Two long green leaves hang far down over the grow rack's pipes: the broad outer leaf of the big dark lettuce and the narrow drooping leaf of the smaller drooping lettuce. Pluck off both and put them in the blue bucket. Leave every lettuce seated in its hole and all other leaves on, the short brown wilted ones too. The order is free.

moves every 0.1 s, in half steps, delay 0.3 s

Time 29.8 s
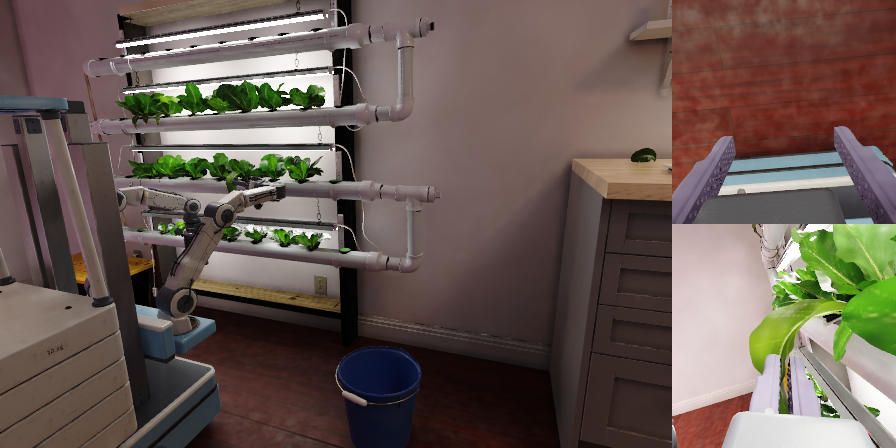C515 R382562690415490552546532583004e390580601 L345645655500600500592500461080e289565611

L500500500
hold
hold
hold
R491498466500504500500
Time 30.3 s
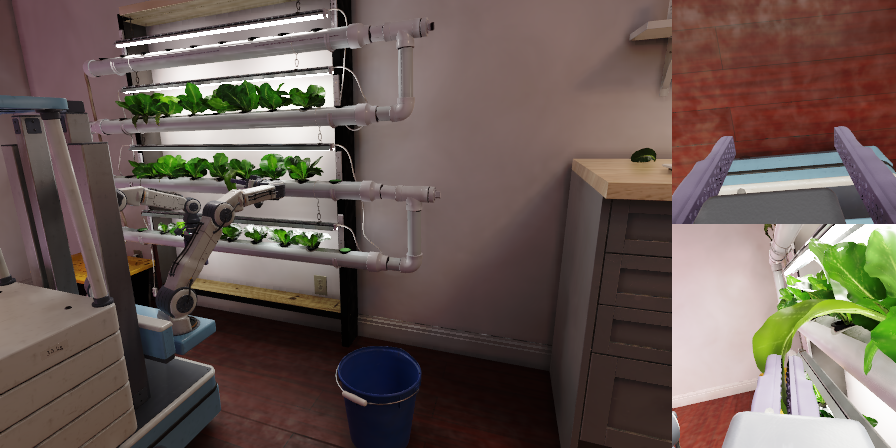C515 R382561689415490551547527584004e390579600 L345645655500600500592500461080e289565611

R483496431500510500500
R478494400500516500500
R481502390498518498500
R500518387493520491500
R526538386486520484500
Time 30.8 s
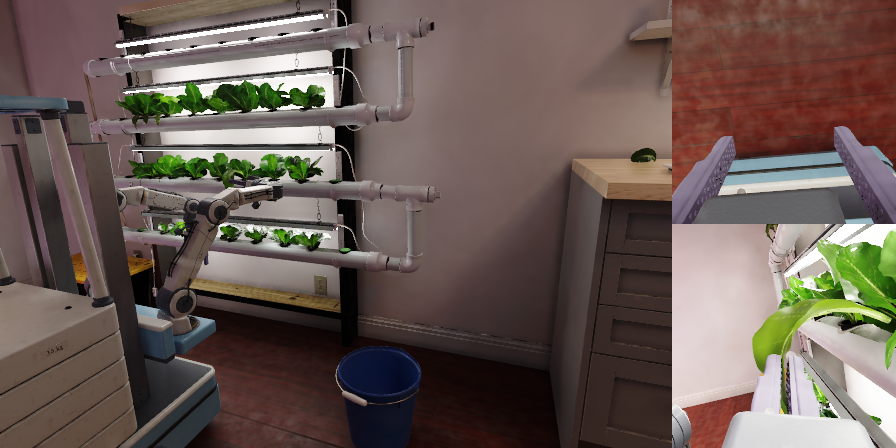C515 R380560681417489555551527582005e384572591 L345645655500600500592500461080e289565611

R562562391479522475500
R591582400472522468500
R612594407469522463500
R622600410467522461500
R626602410467522461500
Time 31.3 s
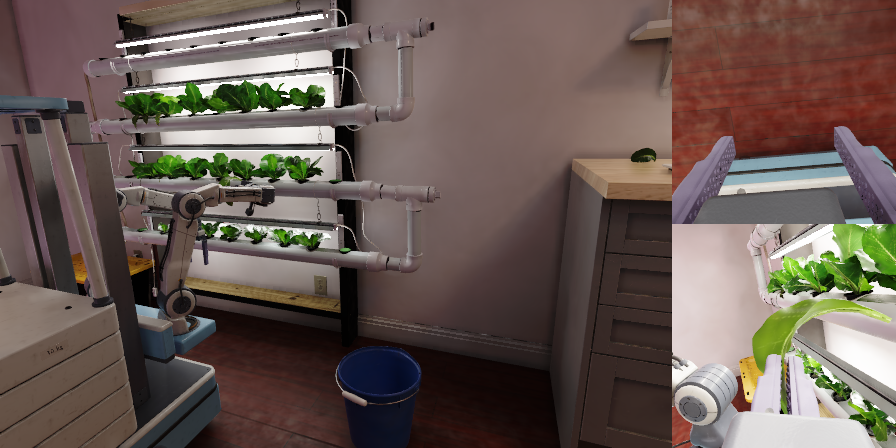C515 R386569658427504568566527570005e373565573 L345645655500600500592500461080e289565611

R626604408467522463500
R628602409467522463500
R628602407467520461500
R628602405469510459500
R627602403469498459500
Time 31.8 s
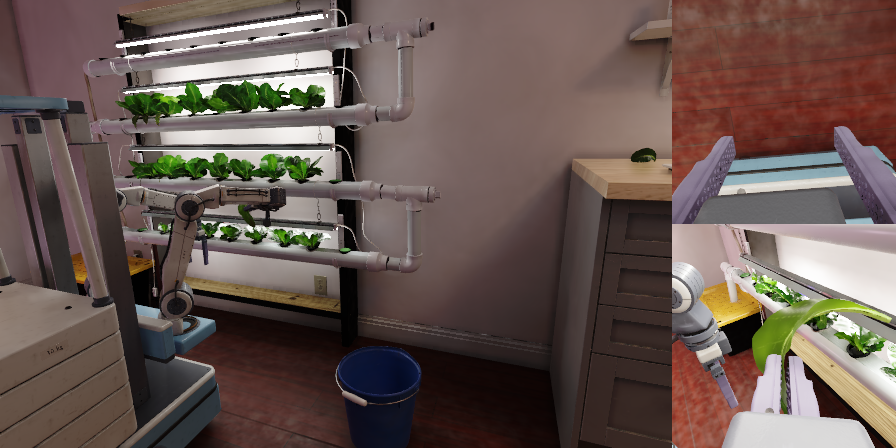C515 R411589639443537574582522552005e378565569 L345645655500600500592500461080e289565611

R627600403469488459500
R625600402469482459500
R625600400469482459500
R627600399470480457500
R627598399470480457500
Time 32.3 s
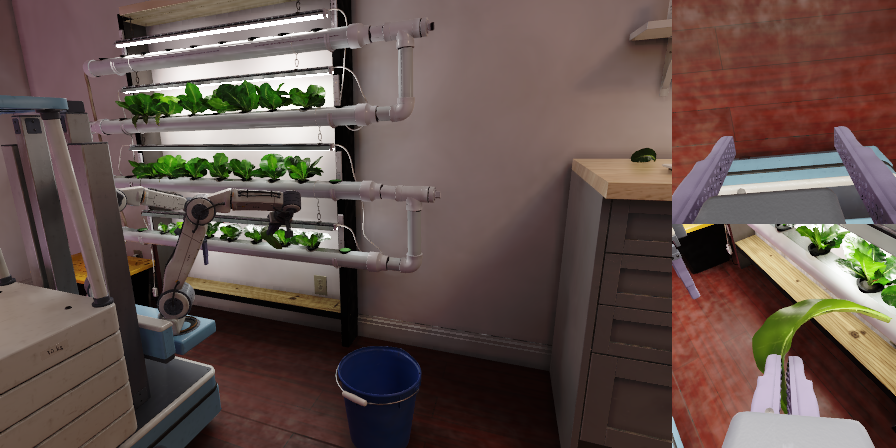C515 R436609620458565563586508550005e391569567 L345645655500600500592500461080e289565611

R629598401470480457500
R629598401469482459500
R629598401469482459500
R629596399470482457500
R631594399470480457500
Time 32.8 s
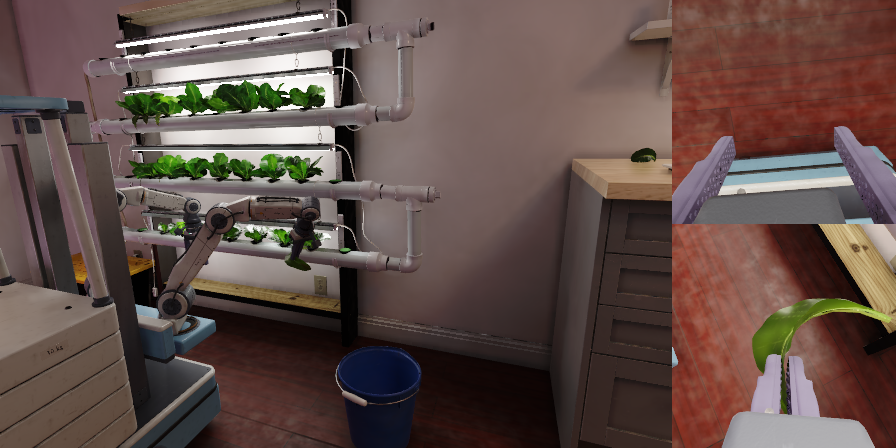C515 R461629599472586542580496560005e406577566 L345645655500600500592500461080e289565611

R631594399468480457500
R633594399468480457500
R633592401470480457500
R633592401470480457500
R633590401470480457500
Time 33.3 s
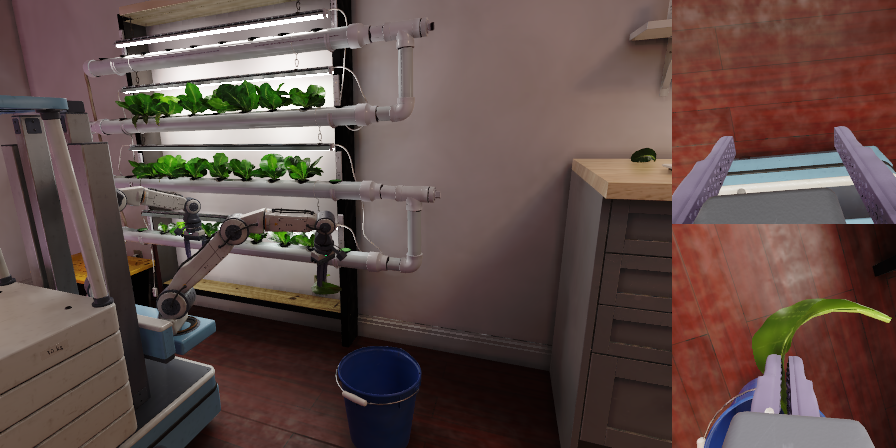C515 R486648578494598520568489572005e417587564 L345645655500600500592500461080e289565611

R633590401470480457500
R635588402470480457500
R635588402470480457500
R635586404470480455500
R626582408472482458500
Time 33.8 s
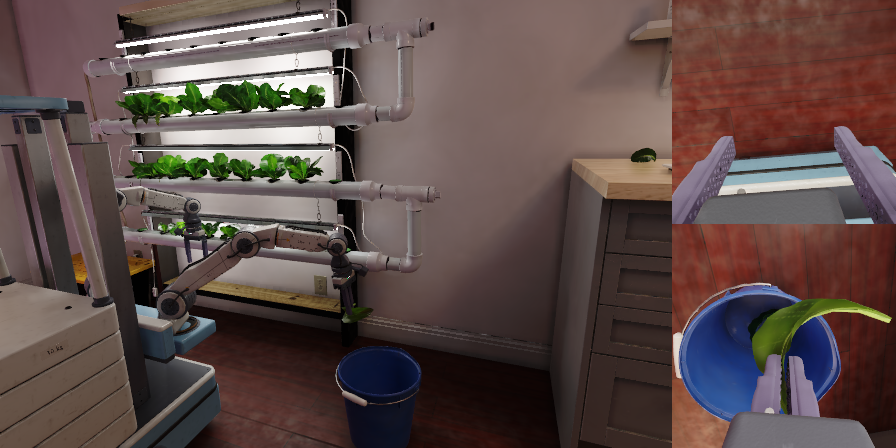C515 R512666558521598500554488583005e426598560 L345645655500600500592500461080e289565611

R592560434478488469500
hold
hold
hold
hold
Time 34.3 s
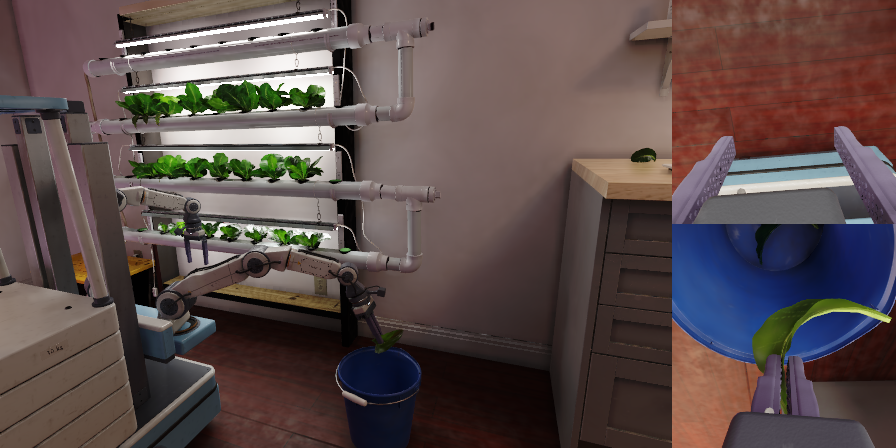C515 R534680541544589487543492590005e433611556 L345645655500600500592500461080e289565611

hold
hold
R501550494500498500500
R500602488502496498500
R500648486
R499656492
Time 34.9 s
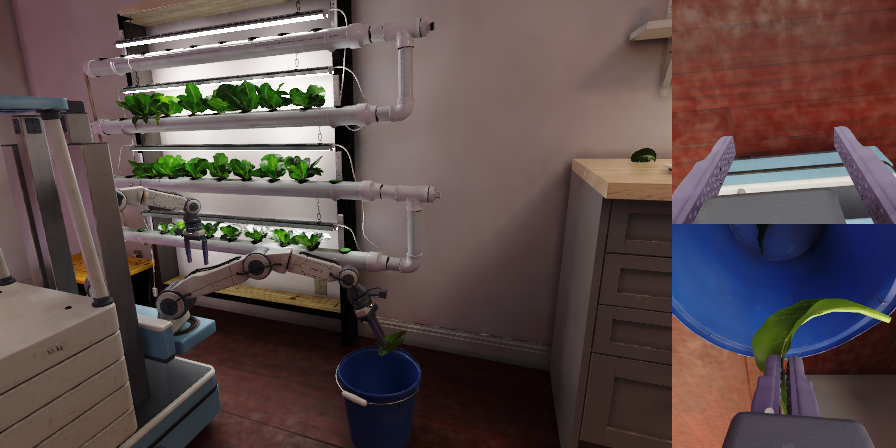C515 R534681541545588487542492590005e434612556 L345645655500600500592500461080e289565611

R500658498500500500500
R500660500
R500660500
R500654500
R500628500
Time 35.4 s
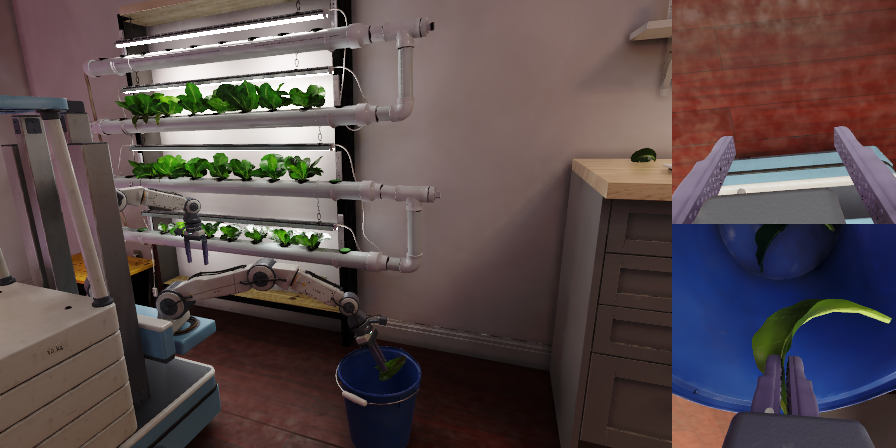C515 R534710539545588488541491591004e439627554 L345645655500600500592500461080e289565611

R500600500
R500576500
R500566500
R498546500
hold
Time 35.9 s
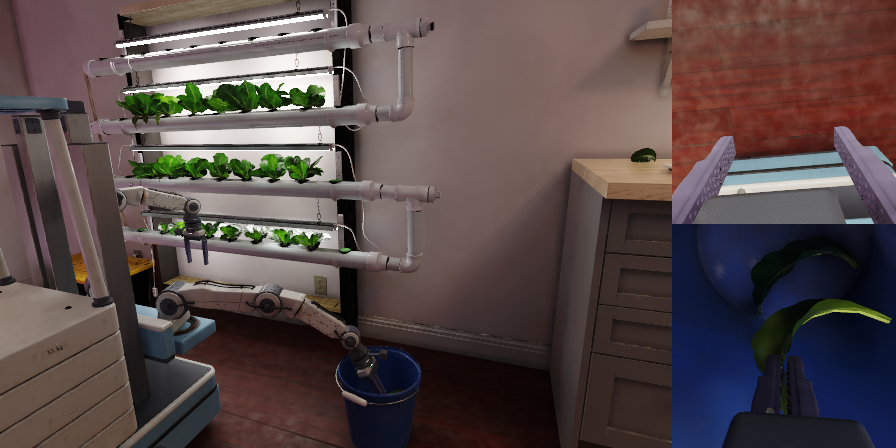C515 R534737539545588488541492591004e440649554 L345645655500600500592500461080e289565611

R500506500
hold
hold
hold
R500500500500500500530
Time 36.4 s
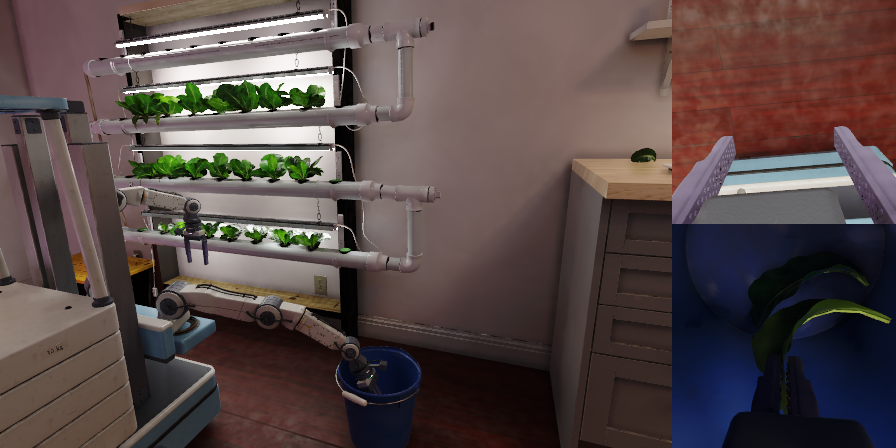C515 R534744539545588488541491591004e440655554 L345645655500600500592500461080e289565611

hold
hold
hold
R500474500
R500430500
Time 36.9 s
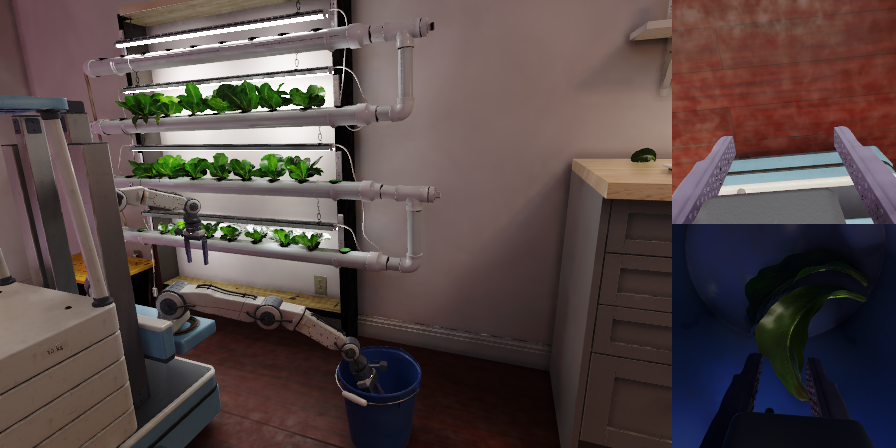C515 R534744539545588488541491591034e440655554 L345645655500600500592500461080e289565611

R502386500
R500364500
R498358500500500500504
R498356500
R498356500500500500521
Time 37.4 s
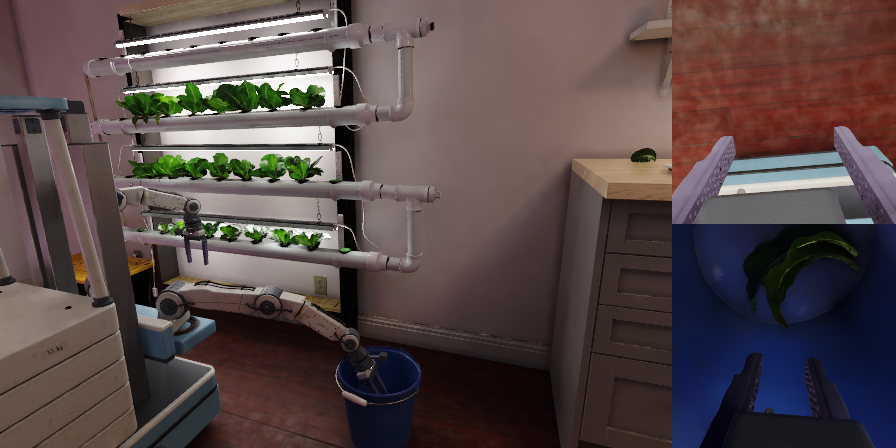C515 R534730539546588488541491591034e440640554 L345645655500600500592500461080e289565611

R500356500
R500356500500500502521
R500356500
R500380500
R498426500
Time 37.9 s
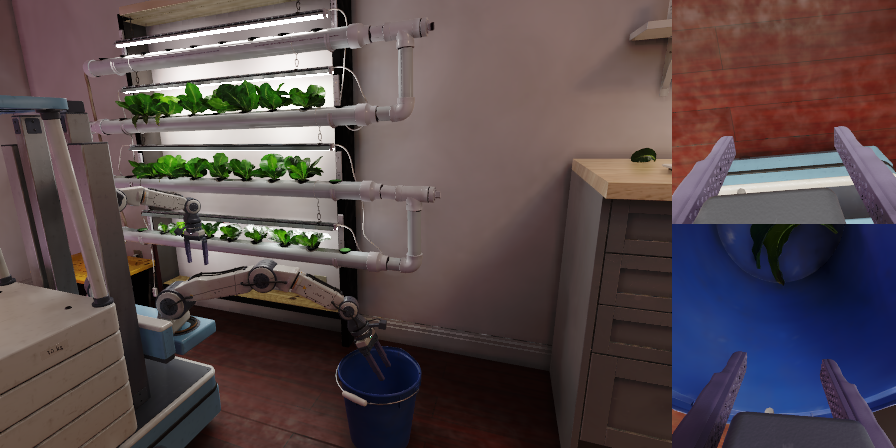C515 R534701539546588488541491591080e436619554 L345645655500600500592500461080e289565611

R498468500
hold
hold
hold
hold
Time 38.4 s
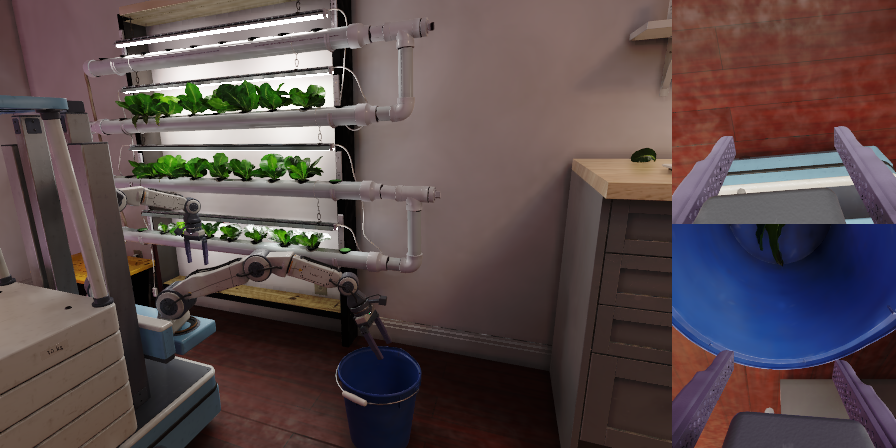C515 R534685539545588488541492591080e434613554 L345645655500600500592500461080e289565611

hold
hold
hold
hold
hold
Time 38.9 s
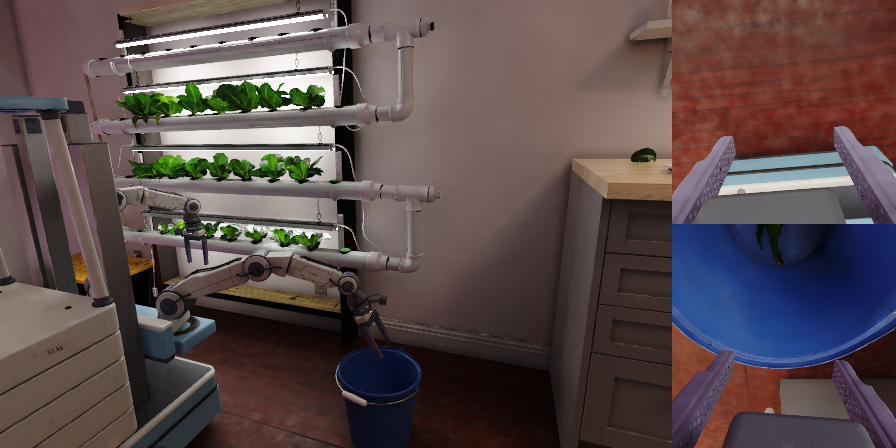C515 R534685539545588488541492591080e434613554 L345645655500600500592500461080e289565611

hold
hold
hold
hold
hold
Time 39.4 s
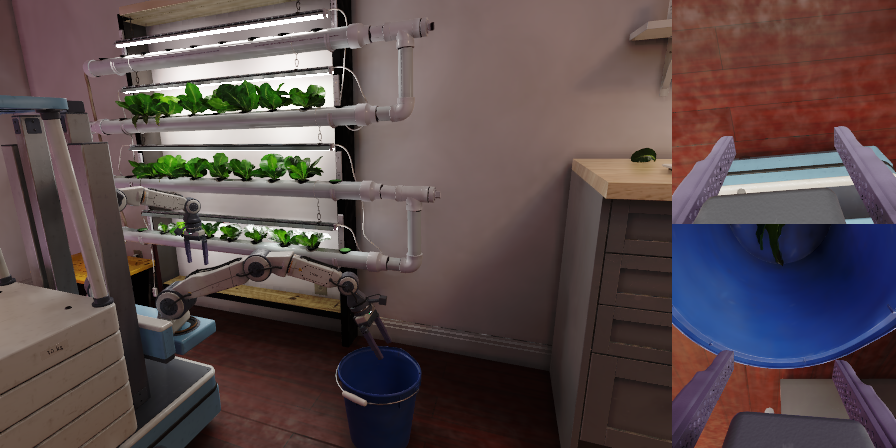C515 R534685539545588488541492591080e434613554 L345645655500600500592500461080e289565611

done
